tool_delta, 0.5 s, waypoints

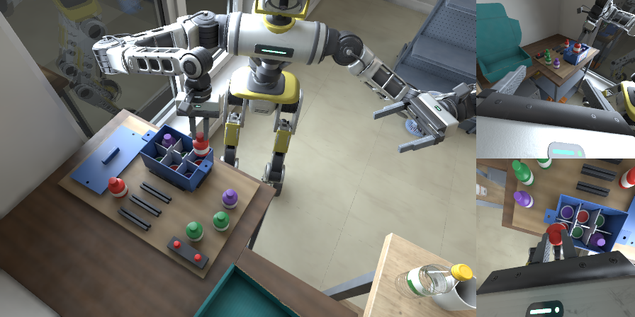R -75 637 475, 0 95 -30, -100 1 4, 22. L 400 517 419, -93 32 -20, -15 17 97, 110. Base. Camera 837, 4 85 53, 100 -5 0

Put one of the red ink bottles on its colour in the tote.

R493514500499500500490 L500500500 B500500500
